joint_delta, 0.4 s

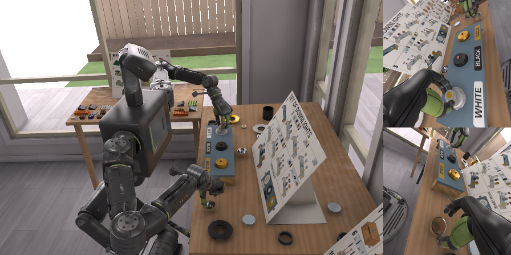R joints 79 62 -90 134 84 -51 -7, 317 -115 881, -1 -1 -100, 22 98 -1, 54, tips 15 12 125, 24 81 125, 6 82 126, -10 40 66, -21 39 59. L joints 88 115 -92 135 105 -53 -29, 271 353 918, 0 1 -100, -73 69 1, 21, tips 15 -30 124, 24 -67 125, 6 -65 125, -10 -43 56, -22 -42 51. Torso joints 370. Base. Camera 567 -977 1752, -27 81 -52, 96 27 -8

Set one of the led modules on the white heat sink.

R500500500500500500500501t500500500i500501500m500500500r500500500l500500499 L499500498499499502498509t500505500i500496500m500495500r500500500l501501501 B500500500
